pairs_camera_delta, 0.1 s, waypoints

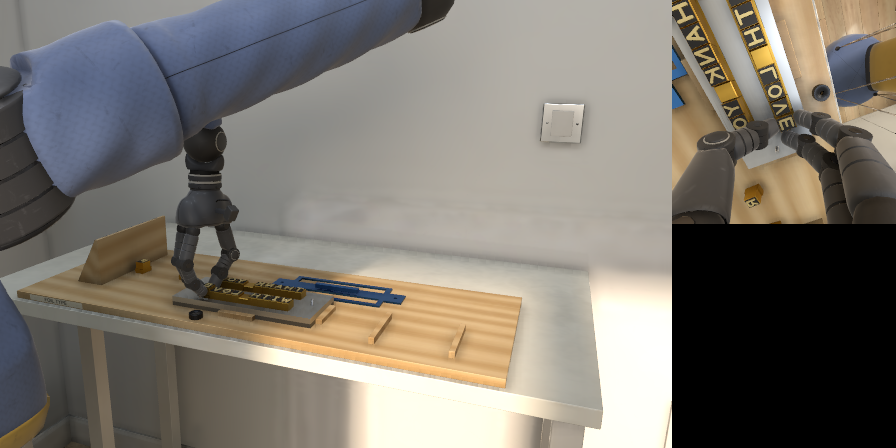R -243 109 1108, -3 98 19, -70 11 -71, 9, tips 0 -17 176, 15 21 178, -15 7 177. Base. Camera 447, 1 -97 -26

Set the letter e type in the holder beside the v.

position x=-1 y=+2 z=+0 rotation rx=+0.3 ry=+0.0 rz=-0.1 grip=-9 thumb thumb_x=+0 thumb_y=+3 thumb_z=-1 index index_x=+0 index_y=-5 index_z=-1 middle middle_x=+0 middle_y=+1 middle_z=+0 | base forward=+0 left=+0 turn_left=+0.0
